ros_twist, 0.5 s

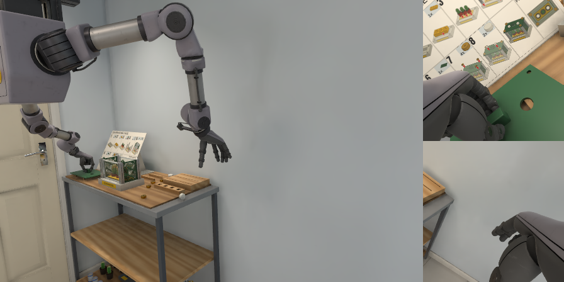R 487 -386 218, 0 0 -100, 100 0 0, 96, tips 15 -12 123, 26 105 124, 5 106 125, -16 106 122, -40 102 103. L 443 646 48, 4 0 -100, -100 4 -4, 12, tips 15 -32 124, 22 -60 125, 5 -59 125, -11 -41 65, -27 -38 59. Base. Camera -293 -1081 453, 74 65 -14, 66 -75 -4

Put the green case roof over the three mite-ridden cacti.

right_twist: {linear: {x: 0.000, y: 0.000, z: 0.000}, angular: {x: 0.00, y: 0.00, z: 0.00}}
right_gripper: {position: 0.096}
right_thumb: {thumb_x: 0.000, thumb_y: 0.000, thumb_z: 0.000}
right_index: {index_x: 0.000, index_y: 0.000, index_z: 0.000}
right_middle: {middle_x: 0.000, middle_y: 0.000, middle_z: 0.000}
right_ring: {ring_x: 0.000, ring_y: 0.000, ring_z: 0.000}
right_little: {little_x: 0.000, little_y: 0.000, little_z: 0.000}
left_twist: {linear: {x: 0.000, y: 0.001, z: 0.059}, angular: {x: 0.00, y: 0.00, z: 0.00}}
left_gripper: {position: 0.000}
left_thumb: {thumb_x: 0.005, thumb_y: -0.030, thumb_z: -0.019}
left_index: {index_x: 0.000, index_y: 0.020, index_z: -0.010}
left_middle: {middle_x: 0.000, middle_y: 0.016, middle_z: -0.011}
left_ring: {ring_x: 0.000, ring_y: 0.000, ring_z: -0.007}
left_little: {little_x: 0.000, little_y: 0.000, little_z: -0.006}
cmd_vel: {linear: {x: 0.000, y: 0.000}, angular: {z: 0.000}}
